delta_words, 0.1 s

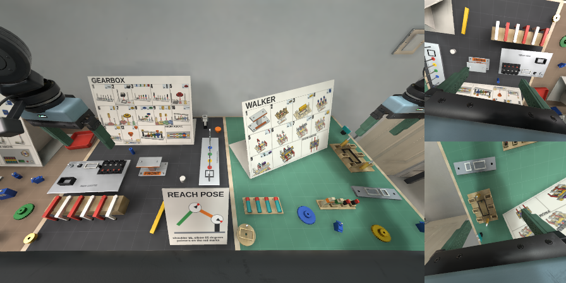R 558 338 337, 1 100 -1, -100 1 -3, 110. L -327 282 242, 1 100 1, -100 0 10, 110. Base. Head 0 49. Camera 1307, 0 76 66, 100 0 0

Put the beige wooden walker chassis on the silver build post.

R right 30 down 38 away 10 tipaway 0 L right 0 B500500500
